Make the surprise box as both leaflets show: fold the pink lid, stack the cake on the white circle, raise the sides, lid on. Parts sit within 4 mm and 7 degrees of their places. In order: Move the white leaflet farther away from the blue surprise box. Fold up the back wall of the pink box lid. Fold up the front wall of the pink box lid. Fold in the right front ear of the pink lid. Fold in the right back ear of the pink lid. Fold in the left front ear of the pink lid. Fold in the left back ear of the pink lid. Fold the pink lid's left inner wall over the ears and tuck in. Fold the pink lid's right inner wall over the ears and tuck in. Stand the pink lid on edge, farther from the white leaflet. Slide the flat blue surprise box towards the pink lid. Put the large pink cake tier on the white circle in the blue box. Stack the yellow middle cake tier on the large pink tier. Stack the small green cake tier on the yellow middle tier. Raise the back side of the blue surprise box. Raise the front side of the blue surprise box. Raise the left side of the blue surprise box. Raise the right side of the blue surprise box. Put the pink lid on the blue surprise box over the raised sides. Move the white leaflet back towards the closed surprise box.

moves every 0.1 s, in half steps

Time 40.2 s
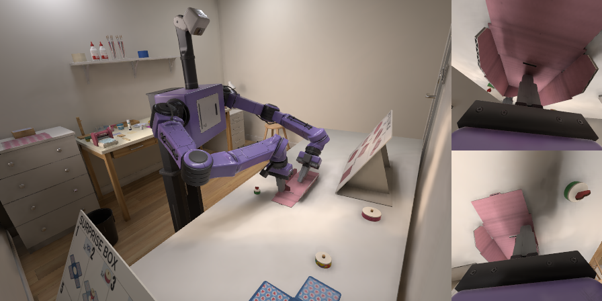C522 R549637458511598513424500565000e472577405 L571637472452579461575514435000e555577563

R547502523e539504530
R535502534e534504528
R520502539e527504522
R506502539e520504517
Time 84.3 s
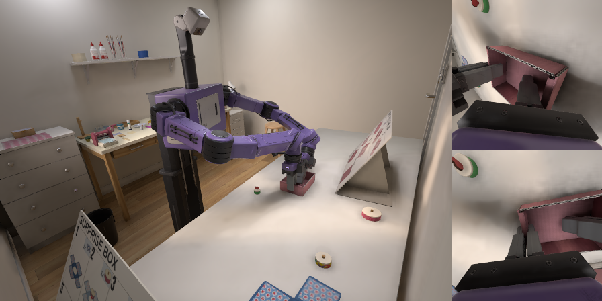C522 R557636456497600497563504577010e489565414 L570638471464576445553565555000e556576575

R499520494e498510501
R498520492
R496522493
R496524493
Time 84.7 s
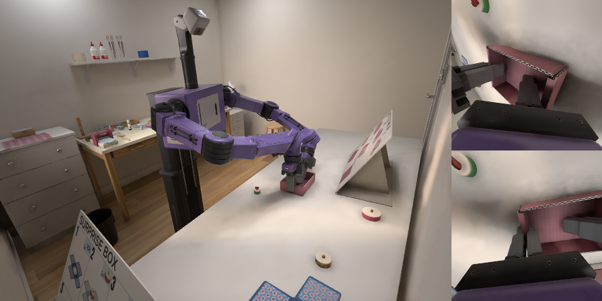C522 R557636455498600497563504577010e489566414 L570638471465575445553565555000e556576575

hold
hold
hold
R496516493
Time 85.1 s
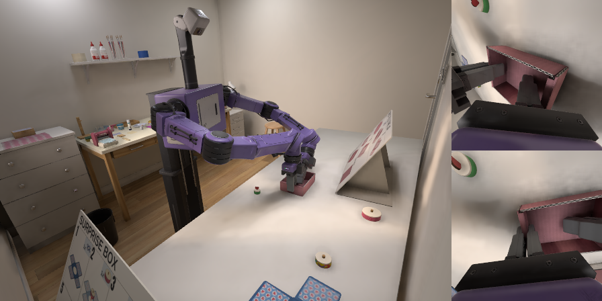C522 R557636455498600497563504577010e489566414 L570638471465575445553565555000e556576575

R496510493499502503506
R496506493
R500498496498500501509 L501510502
R504482498498500501500 L498484501
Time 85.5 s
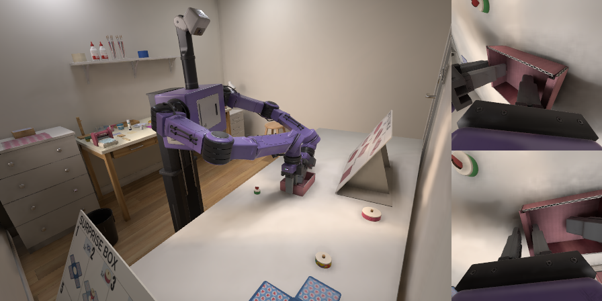C522 R557637454497600496564505577025e489566414 L570638471464576445553565555000e556576575

R507464505e502486499 L497452499
R506450508505500497500 L496420497
R504444507508500494500 L497408499
R501456502 L497432499
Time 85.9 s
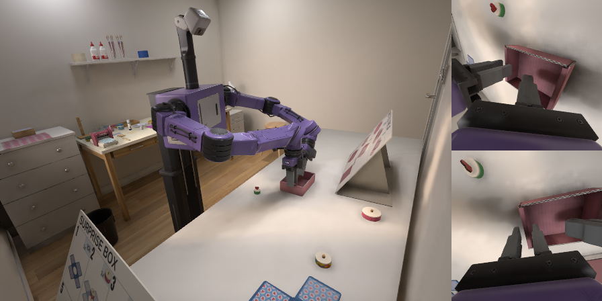C522 R558630455498600498564503577025e488563413 L570628471465576446553564556000e558570577

L497464499
R500494500502500499500
hold
hold
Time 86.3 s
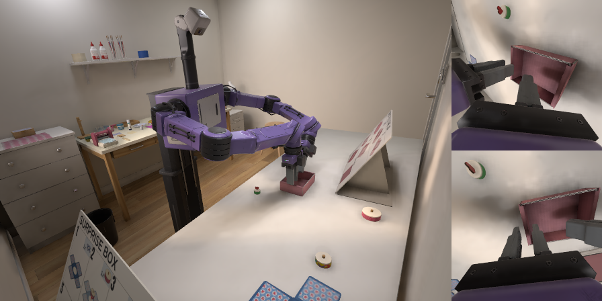C522 R558627455500600500564500577025e487561412 L570624471464576446553564556000e559568577

B500500501
B500500510
B500500525
L502502504 B500500543
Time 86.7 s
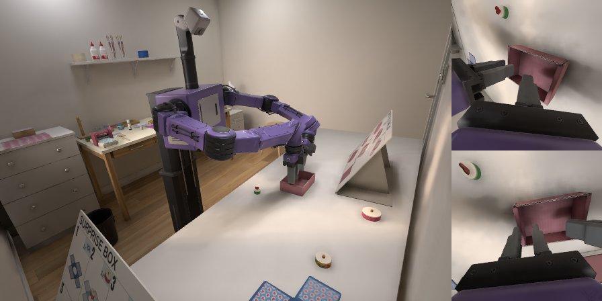C522 R560627458500600500561500579025e491561413 L571623474466576445551564557000e557568581

R503500505 B500500557
L502500506 B500500567
R500500504 L500500504 B500500569
B500500566
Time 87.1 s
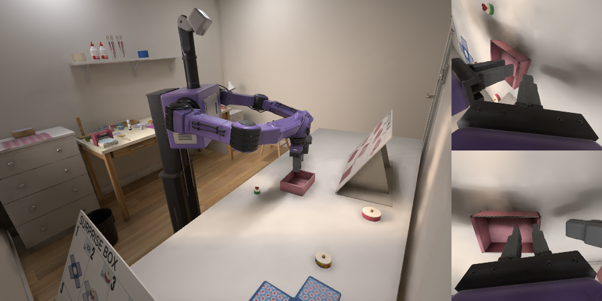C522 R571627484500600500544500590025e511561423 L579624502478576439539564566000e545568600

B500500557
L500500498 B500500543
B500500526
R499500496 L499500496
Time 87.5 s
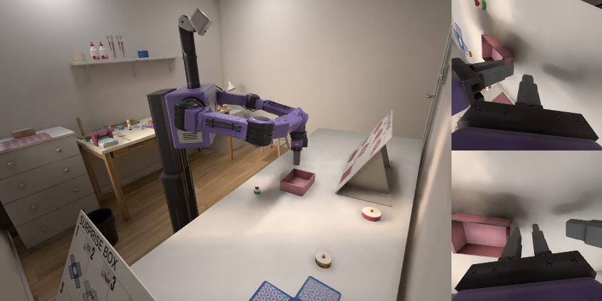C522 R575627498500600500533500594025e524561432 L581624517485576437531564570000e534568612

R499500494 L499500494
hold
hold
hold
